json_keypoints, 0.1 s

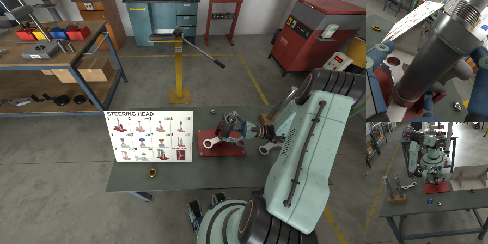R 361 -108 163, 41 91 -4, 91 -41 0, 120, tips 0 -66 146, 59 33 146, -58 39 146. Base. Camera 45 192 734, 57 -14 -81, -24 -97 0
{"arm": {"points": [312.1, -217.4, 167.9, 297.0, -79.5, 162.6, 424.6, -136.2, 163.2], "thumb": [0.0, -66.3, 146.2], "index": [58.6, 33.3, 146.5], "middle": [-58.2, 38.5, 145.9]}, "base": [0.0, 0.0, 0.000]}

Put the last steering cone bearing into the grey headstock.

{"arm": {"points": [309.2, -225.0, 168.9, 293.8, -87.0, 163.4, 421.9, -143.9, 164.3], "thumb": [0.0, -66.5, 146.2], "index": [58.2, 33.2, 146.5], "middle": [-58.7, 39.3, 145.5]}, "base": [0.0, -0.1, 0.000]}
